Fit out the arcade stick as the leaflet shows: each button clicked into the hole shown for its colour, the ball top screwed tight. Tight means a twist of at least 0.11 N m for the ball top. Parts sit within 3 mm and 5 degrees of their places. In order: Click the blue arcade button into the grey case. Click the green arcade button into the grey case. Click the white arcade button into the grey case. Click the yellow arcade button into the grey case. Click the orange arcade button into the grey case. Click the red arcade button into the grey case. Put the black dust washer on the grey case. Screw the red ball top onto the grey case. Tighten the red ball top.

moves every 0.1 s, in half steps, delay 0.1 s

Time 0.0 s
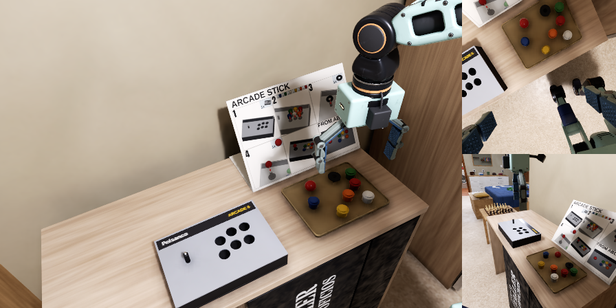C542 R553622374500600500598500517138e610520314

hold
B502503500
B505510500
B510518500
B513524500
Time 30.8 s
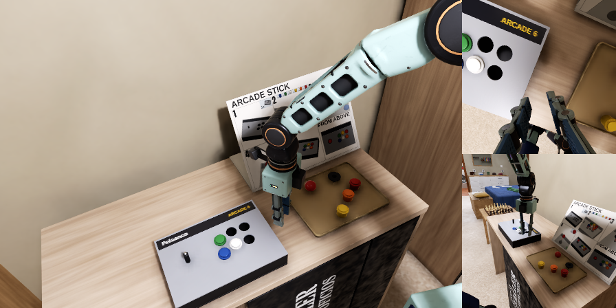C542 R522672384499600500554500584030e573538348

R591500535499536498500
R591500535499536498500
R594500535499536498500
R593500534500536500500
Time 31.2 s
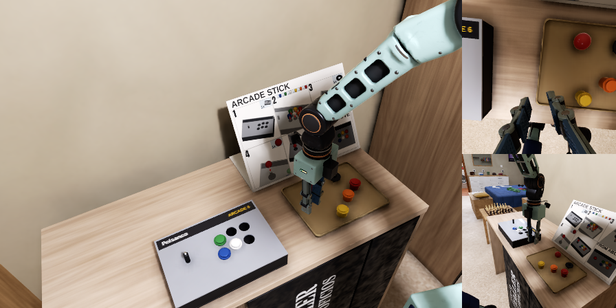C542 R542672392500600500575500566030e582535349

R585506532500536500500
R571518527499530498500
R551530519501520497500
R527538511502510499500
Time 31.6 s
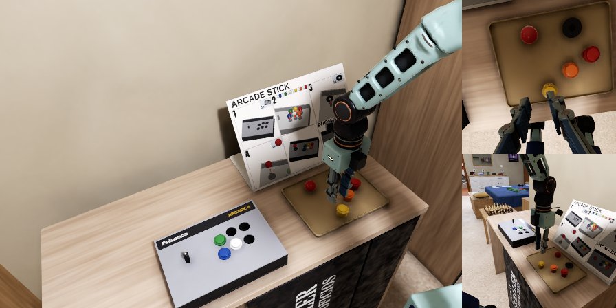C542 R559674398500600500589501546030e587535353

R509530503
R503516501
hold
hold
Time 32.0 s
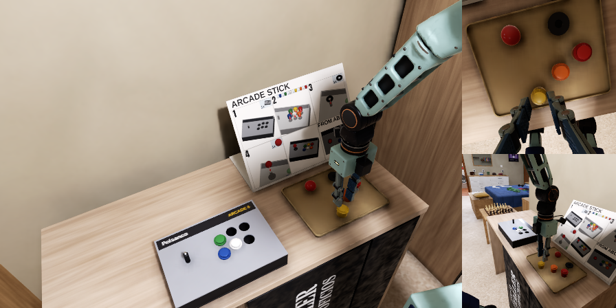C542 R562679399500600500590500544030e586537355

hold
R500516500
R500530500
R498536501
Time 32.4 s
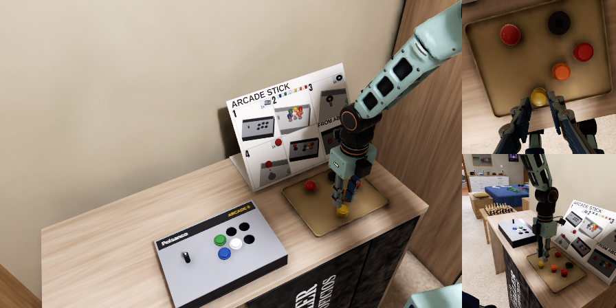C542 R562683399500600500590500544030e585539357

R498532501
R500520500
hold
R500502500500500500490
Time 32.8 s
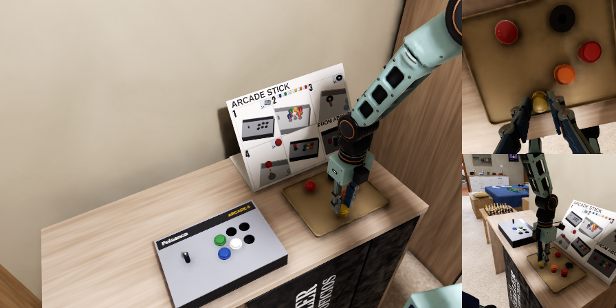C542 R561687399500600500590500544030e584541360

R500502500500500500490
R500502500500500500490
R500504500500500500490
hold
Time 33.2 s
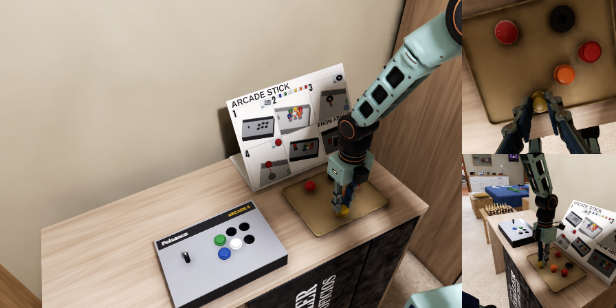C542 R561687399500600500590500544024e584541360

hold
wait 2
R500480500
R497452499
R488426496
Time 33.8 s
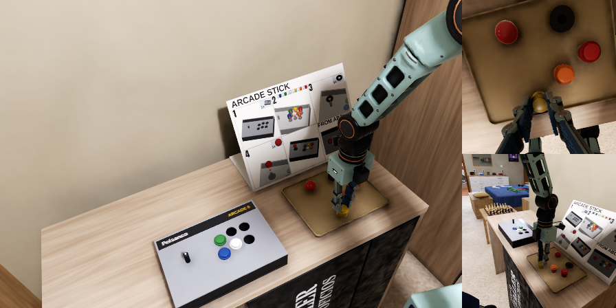C542 R561684399500600500590500544024e585539357

R472416495
R447430490499506498500
R424450484499514498500
R406474479500518500500
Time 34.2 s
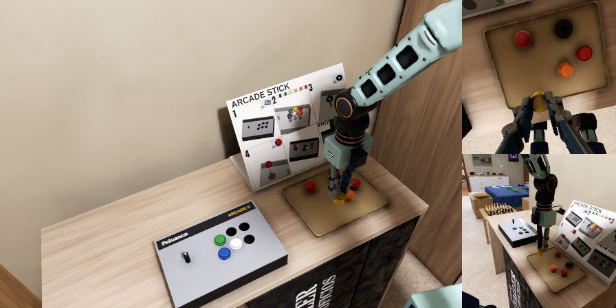C542 R555669398500600501591500542024e586533348

R398492477500518500500
R396500478498516501500
R393500478498516501500
R392500476501516502500
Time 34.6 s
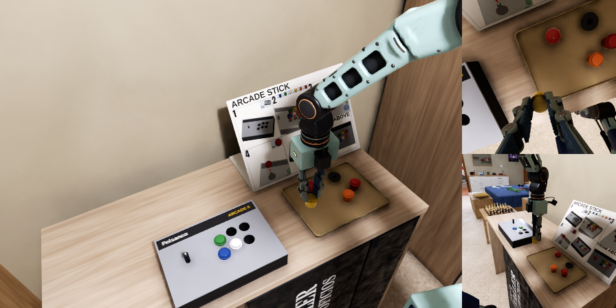C542 R531666393501600500596500528024e572536345

R395502477501516502500
R393500478501516502500
R396500478501516502500
R395500477501516502500
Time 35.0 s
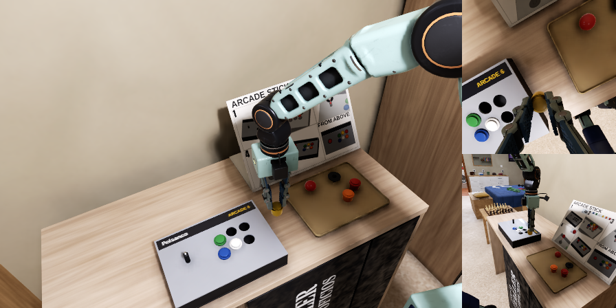C542 R508666387501600500599499516024e560543343

R396502478501514502500
R410506481501514502500
R427510484499512503500
R454520493499506503500
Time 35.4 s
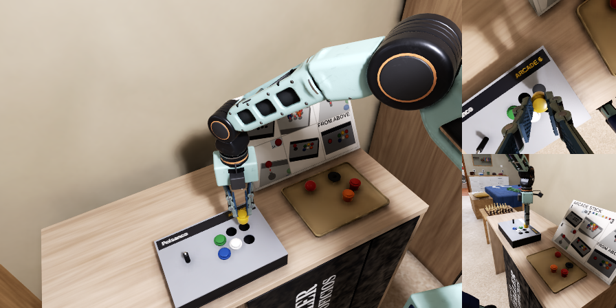C542 R487666383501600500600499505024e549552342

R478528496
R492520498
R497506499500500500500
hold
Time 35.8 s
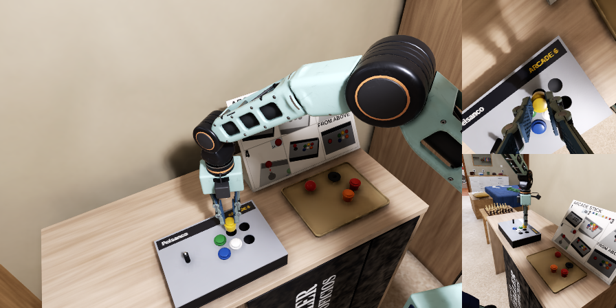C542 R482671382500600500600500504024e546555342

hold
R502512499
R503524498
R502530499
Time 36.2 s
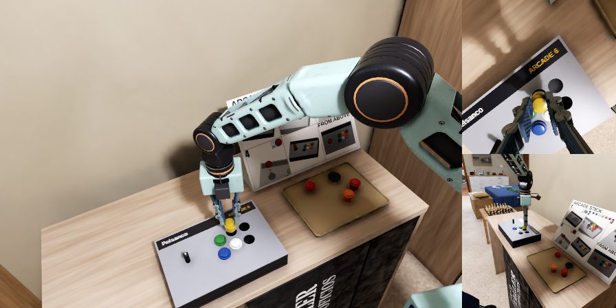C542 R482673381500600500600500503024e545556343

R500528500
R500526500
R500524500
R500520500
